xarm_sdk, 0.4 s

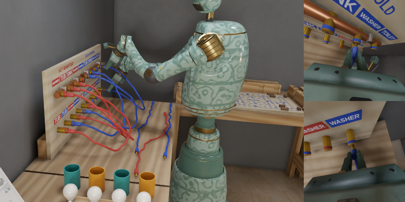R 600 -176 912, 53 1 -85, 0 -100 -1, 15. L 597 -93 1077, 57 -33 -75, 1 -91 41, 15. Base. Camera 182 1607 1460, 8 -94 -32, -99 -10 6
right.set_servo_cartesian([599.8, -175.5, 911.9, -179.4, -32.1, -0.2])
right.set_gripper_position(118)
left.set_servo_cartesian([596.8, -92.5, 1077.0, 151.2, -31.3, 16.5])
left.set_gripper_position(118)
base.move(0.0, 0.0, 0.0)

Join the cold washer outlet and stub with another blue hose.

right.set_servo_cartesian([621.4, -176.3, 909.9, -179.4, -32.0, -0.3])
right.set_gripper_position(2)
left.set_servo_cartesian([617.4, -92.1, 1077.0, 151.1, -31.3, 16.5])
left.set_gripper_position(2)
base.move(-0.6, 0.0, 0.0)
